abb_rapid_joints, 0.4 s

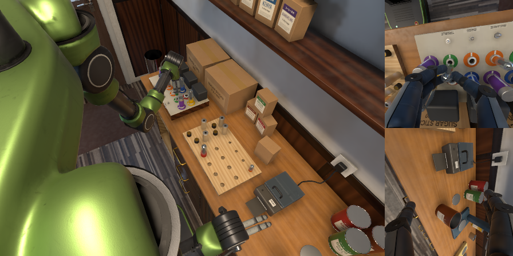R joints 6 -29 141 0 -109 0, 362 -247 207, 68 -7 -73, 73 -8 68, 126, tips 0 -75 146, 12 74 147, -12 74 147. L joints 40 14 92 -21 -79 -142, 444 569 146, -2 -10 -99, 19 98 -10, 8, tips 0 13 144, 12 -11 146, -12 -13 146. Torso joints 781. Base. Camera 143 -291 996, 25 53 -81, 90 -44 -2
T_ROB_R: MoveAbsJ [5.5,-29.2,140.8,0.1,-108.8,0.4], vmax, fine, tool0;
T_ROB_R: g_MoveTo 126.1;
T_ROB_R: Set_thumb [0.0,-74.9,145.6];
T_ROB_R: Set_index [11.5,73.7,146.7];
T_ROB_R: Set_middle [-11.5,73.7,146.7];
T_ROB_L: MoveAbsJ [40.4,13.6,92.5,-20.8,-78.8,-142.5], vmax, fine, tool0;
T_ROB_L: g_MoveTo 7.9;
T_ROB_L: Set_thumb [0.0,12.9,144.0];
T_ROB_L: Set_index [11.5,-11.2,146.3];
T_ROB_L: Set_middle [-11.5,-12.9,146.4];
Set_torso [781.3];
Set_base [0.0,0.0,0.0];

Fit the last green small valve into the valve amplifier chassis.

T_ROB_R: Set_index [11.5,73.6,146.8];
T_ROB_R: Set_middle [-11.5,73.6,146.8];
T_ROB_L: MoveAbsJ [40.4,13.1,90.8,-20.9,-76.6,-141.9], vmax, fine, tool0;
T_ROB_L: g_MoveTo 0.0;
T_ROB_L: Set_thumb [0.0,-15.0,128.1];
T_ROB_L: Set_index [11.5,13.7,133.3];
T_ROB_L: Set_middle [-11.5,13.0,132.5];
